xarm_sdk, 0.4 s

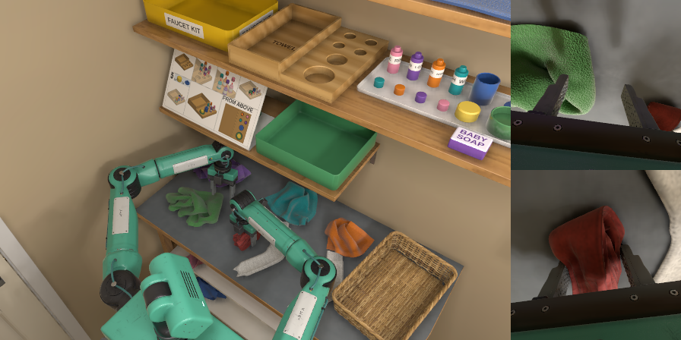R 553 190 12, 0 0 -100, -4 -100 0, 63. L 632 371 72, -20 -7 -98, 26 -97 1, 70. Base. Camera -156 -465 1362, 54 45 -71, 61 -79 -4
right.set_servo_cartesian([552.6, 190.4, 12.2, 179.8, 0.2, -2.3])
right.set_gripper_position(484)
left.set_servo_cartesian([632.5, 370.8, 71.8, 179.4, 12.2, 15.0])
left.set_gripper_position(539)
base.move(0.0, 0.0, 0.0)

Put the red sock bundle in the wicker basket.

right.set_servo_cartesian([552.8, 190.2, 12.1, 179.8, 0.2, -2.3])
right.set_gripper_position(463)
base.move(0.0, 0.1, 0.0)
